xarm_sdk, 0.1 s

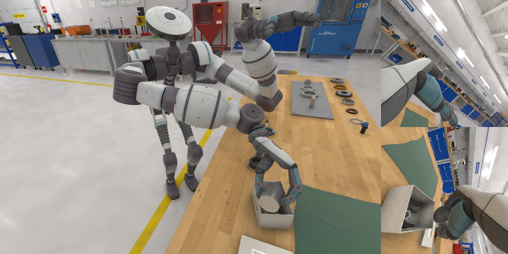R 1010 4 119, 50 -54 -68, 81 57 14, 51, tips 22 21 153, 29 92 155, 6 92 155. L 746 229 532, 88 -46 -7, -47 -86 -22, 119, tips 21 13 152, 30 -130 154, 6 -130 154. Camera 1308 -348 622, -80 29 -52, 37 93 -6
right.set_servo_cartesian([1010.4, 3.9, 119.1, 168.3, 46.2, 116.5])
right.set_gripper_position(363)
right.move_thumb(21.9, 20.5, 153.3)
right.move_index(29.3, 91.6, 154.8)
right.move_middle(6.2, 92.0, 154.5)
left.set_servo_cartesian([746.4, 229.1, 531.8, -108.0, -76.8, -100.1])
left.set_gripper_position(850)
left.move_thumb(21.4, 13.5, 151.9)
left.move_index(29.9, -129.6, 153.6)
left.move_middle(5.8, -130.1, 154.5)

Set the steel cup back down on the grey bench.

right.set_servo_cartesian([1009.8, 4.2, 119.3, 165.7, 36.9, 111.8])
right.set_gripper_position(257)
right.move_thumb(23.0, 47.6, 148.3)
right.move_index(28.6, 73.7, 151.3)
right.move_middle(6.8, 83.8, 152.5)
left.set_servo_cartesian([746.4, 229.1, 531.9, -107.9, -76.8, -100.1])
